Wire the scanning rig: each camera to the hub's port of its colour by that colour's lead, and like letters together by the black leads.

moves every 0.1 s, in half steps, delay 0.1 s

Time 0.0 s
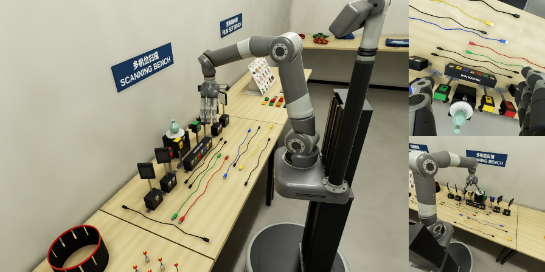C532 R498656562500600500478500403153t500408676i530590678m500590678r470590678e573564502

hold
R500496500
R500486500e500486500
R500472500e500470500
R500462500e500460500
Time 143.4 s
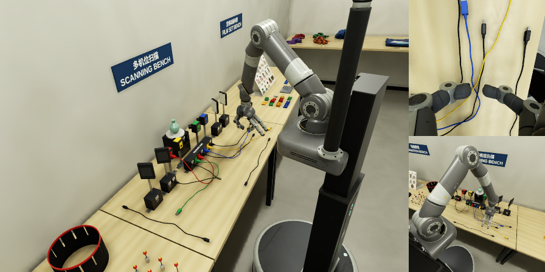C532 R551713607500600501584500446018t500479658i530625657m500519660r470625657e564560554

R580514565499514499500
R583514565e546524550
R583516565
R583516565
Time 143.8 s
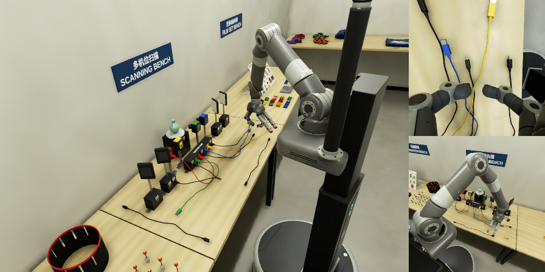C532 R570716622502600499577498437018t500479658i530625657m500519660r470625657e572566565

R576518561
R566518553
R552518541
R539518530
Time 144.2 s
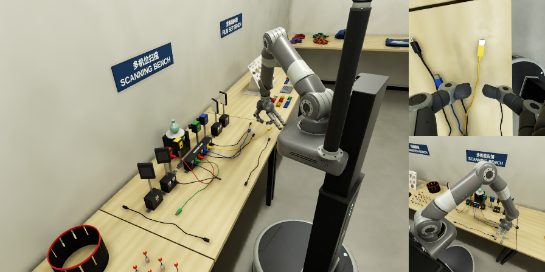C532 R587720635501600498577498437018t500479658i530625657m500519660r470625657e581573575

R521514516
hold
R500500500
hold
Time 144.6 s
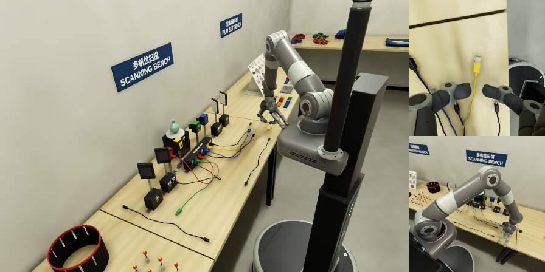C532 R592723639501600499577498437018t500479658i530625657m500519660r470625657e584577578

hold
hold
hold
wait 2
R500518497500502500500
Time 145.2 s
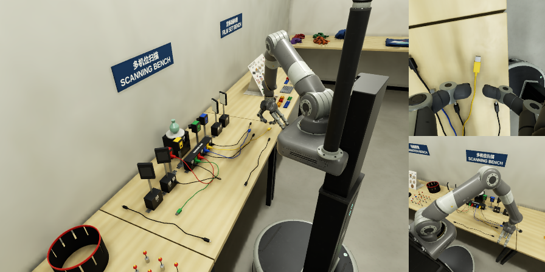C532 R592723639502600499577498437018t500479658i530625657m500519660r470625657e584577578

R500538497500504500500
R499548499500508500500
R499548499500512500500
R499538499
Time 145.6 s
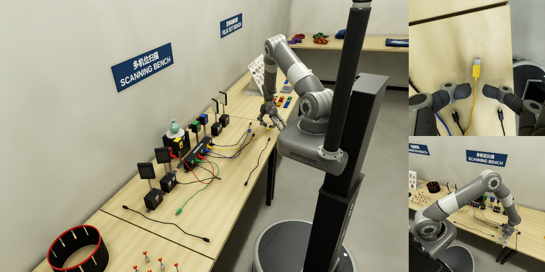C532 R592731639502600499574498433018t500479658i530625657m500519660r470625657e584582581

R499528499501502501500
R500522500
R500518500t500503500m500496500
Rt500504500m500495500
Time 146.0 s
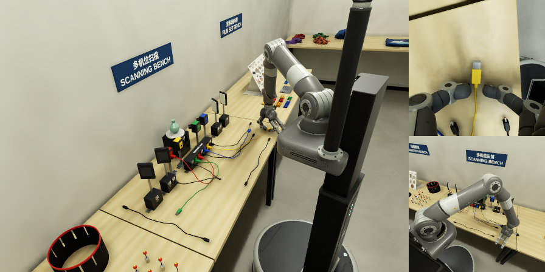C532 R592738639501600499573499431017t500479658i530625657m500519660r470625657e584587583

Rt500504500m500495500
Rt500504500m500495500
Rm500495500
Rt500503500m500495500
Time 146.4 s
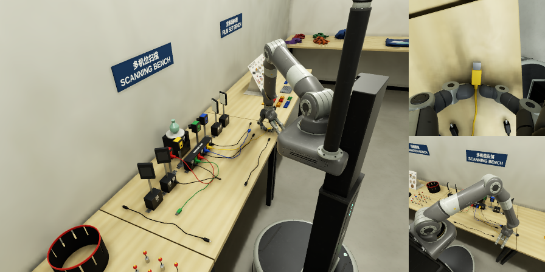C532 R592738639501600499573499431007t500483658i530625657m500513660r470625657e584588584

Rt500504500m500495500
Rt500504500m500496500
Rt500499500m500499500
Rt500503498i500497502m500494497r500497503
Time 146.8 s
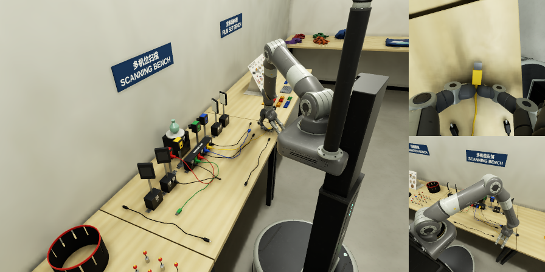C532 R592738639501600499573499431000t500486658i530625657m500509661r470625657e584588584

Ri500495504r500495504
R500494500i500495504
R500482500r500497502
R497460494500494500500i500497503r500497503e503466486
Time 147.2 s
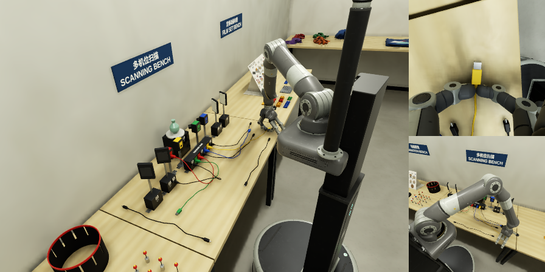C532 R592737639501600499573499431000t500486658i530620660m500508660r470620661e584587583

R492440486499486499500i500497503e502448476
R483422473499472499500r500497502
R473414457500458500500r500501499
R468414445501450499500
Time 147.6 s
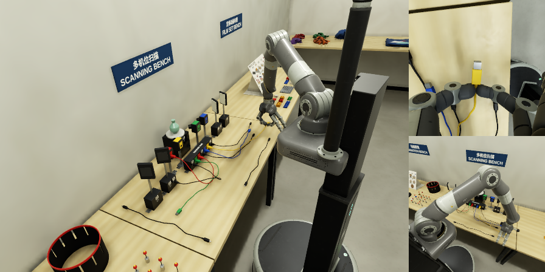C532 R589723634501600499583498444000t500486658i530617663m500508660r470617664e584576578

R464422438500446497500r500499500
R461430435500442497500
R461438435499442499500
R460444434499442499500
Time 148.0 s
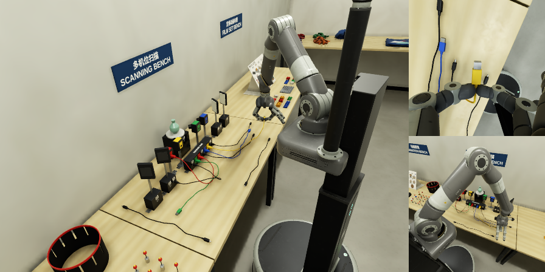C532 R581706621503600502599498484000t500486658i530617664m500508660r470616663e584558564

R460448434499442499500
R459452432500442500500
R457456431501442499500
R454460428501442499500e516462444
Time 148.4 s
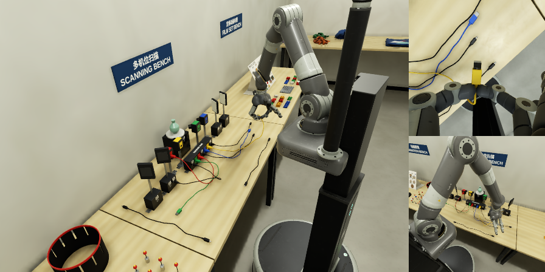C532 R572694605502600505595497529000t500486658i530617664m500508660r470616663e586545549

R450464426500442500500
R446470422500444500500
R441476419500444500500
R436482417500448500500
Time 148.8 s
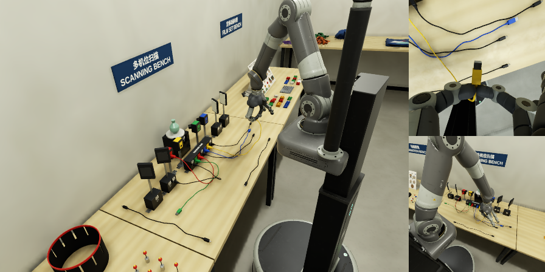C532 R560687588500600507573495568000t500486658i530617664m500508660r470616663e588537536

R435488416499452501500
R434492417499462501500
R432496418499476501500
R429502418499488501500
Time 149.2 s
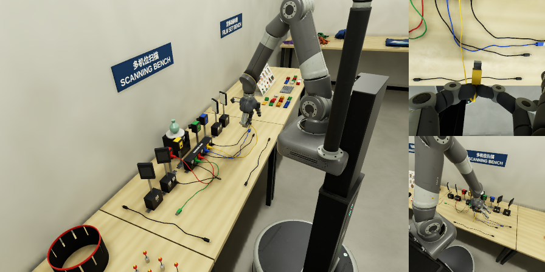C532 R545684570498600507546495588000t500486658i530617664m500508660r470616663e587534526

R429506421
R425510422
R422512428
R414516440
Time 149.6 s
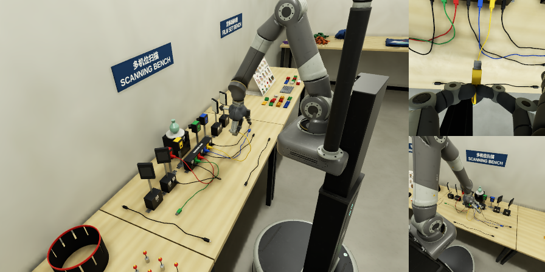C532 R529686552497600507544495590000t500486658i530617664m500508660r470616663e580534521

R407522456e439528505
R402528480e433538516
R400530498e429544517
R398532505e429550517
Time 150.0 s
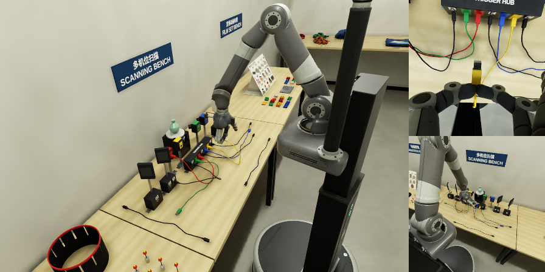C532 R508691544498600506544495590000t500486658i530617664m500508660r470616663e566540521

R398532508e430552516
R398532508e433556513
R399530509e437558512
R408528510501500501500e444558511
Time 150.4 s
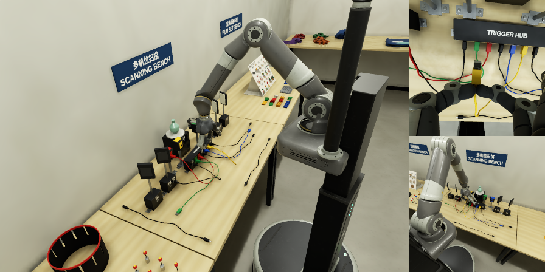C532 R485698546498600506544496590000t500486658i530617664m500508660r470616663e550552524

R419524513
R439520513
R458512514
R481504509
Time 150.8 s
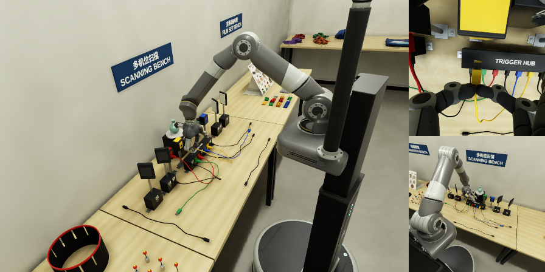C532 R468703548498600506544495590000t500486658i530617664m500508660r470616663e539565526

hold
hold
hold
hold
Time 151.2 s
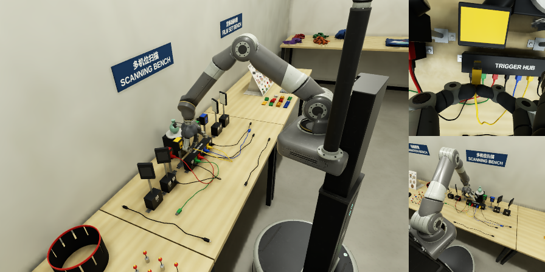C532 R467704549497600507544495590000t500486658i530617664m500508660r470616663e538566527

hold
R501500501
hold
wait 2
R488500505
